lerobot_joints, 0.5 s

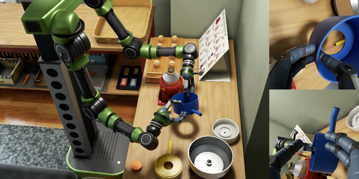R joints 30 2 93 115 -96 57, 576 -228 990, 71 69 -14, 33 -50 -80, 40, tips 0 -29 145, 12 28 146, -12 28 147. L joints -9 22 80 73 -92 85, 610 -44 902, 11 -57 -81, -33 -79 52, 0, tips 0 7 145, 12 -4 145, -12 -4 146. Torso joints 610. Base. Camera 614 -1252 2190, -17 68 -72, 98 16 -9
{"right_j1.pos": 29.6, "right_j2.pos": 2.3, "right_j3.pos": 92.5, "right_j4.pos": 115.1, "right_j5.pos": -96.0, "right_j6.pos": 57.3, "right_grip.pos": 32, "right_thumb_x.pos": 0.0, "right_thumb_y.pos": -29.0, "right_thumb_z.pos": 145.3, "right_index_x.pos": 11.5, "right_index_y.pos": 27.9, "right_index_z.pos": 146.5, "right_middle_x.pos": -11.5, "right_middle_y.pos": 27.8, "right_middle_z.pos": 146.8, "left_j1.pos": -8.9, "left_j2.pos": 22.0, "left_j3.pos": 80.3, "left_j4.pos": 73.0, "left_j5.pos": -92.1, "left_j6.pos": 84.7, "left_grip.pos": 0, "left_thumb_x.pos": 0.0, "left_thumb_y.pos": 6.9, "left_thumb_z.pos": 145.1, "left_index_x.pos": 11.5, "left_index_y.pos": -4.1, "left_index_z.pos": 145.0, "left_middle_x.pos": -11.5, "left_middle_y.pos": -3.8, "left_middle_z.pos": 145.6, "t1.pos": 609.6, "forward.pos": 0.0, "left.pos": 0.0, "turn_left.pos": 0.0}

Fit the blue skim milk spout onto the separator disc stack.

{"right_j1.pos": 26.7, "right_j2.pos": 3.0, "right_j3.pos": 94.9, "right_j4.pos": 109.2, "right_j5.pos": -93.2, "right_j6.pos": 51.1, "right_grip.pos": 32, "right_thumb_x.pos": 0.0, "right_thumb_y.pos": -29.3, "right_thumb_z.pos": 145.4, "right_index_x.pos": 11.5, "right_index_y.pos": 28.3, "right_index_z.pos": 146.5, "right_middle_x.pos": -11.5, "right_middle_y.pos": 27.7, "right_middle_z.pos": 146.8, "left_j1.pos": -5.2, "left_j2.pos": 18.0, "left_j3.pos": 82.2, "left_j4.pos": 84.3, "left_j5.pos": -86.8, "left_j6.pos": 87.1, "left_grip.pos": 0, "left_thumb_x.pos": 0.0, "left_thumb_y.pos": -19.1, "left_thumb_z.pos": 129.1, "left_index_x.pos": 11.5, "left_index_y.pos": 14.9, "left_index_z.pos": 134.0, "left_middle_x.pos": -11.5, "left_middle_y.pos": 21.6, "left_middle_z.pos": 129.1, "t1.pos": 609.7, "forward.pos": 0.0, "left.pos": 0.1, "turn_left.pos": 0.0}
